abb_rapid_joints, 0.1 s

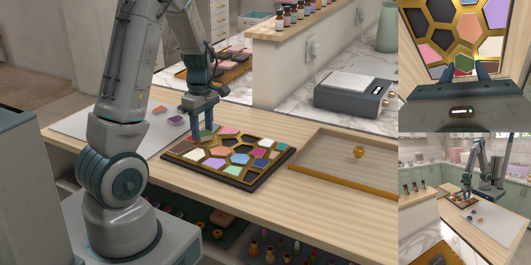R joints 15 18 27 123 -12 41 -65, 455 65 58, 0 0 -100, -100 7 0, 49. Torso joints 479. Camera -382 -544 609, 71 53 -47, 57 -82 -5
MoveAbsJ [14.7,18.2,27.4,123.0,-12.3,41.4,-65.2], vmax, fine, tool0;
g_MoveTo 49.3;
Set_torso [478.5];

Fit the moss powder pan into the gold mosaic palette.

MoveAbsJ [23.3,19.6,28.5,121.4,-14.3,42.2,-85.2], vmax, fine, tool0;
g_MoveTo 39.4;
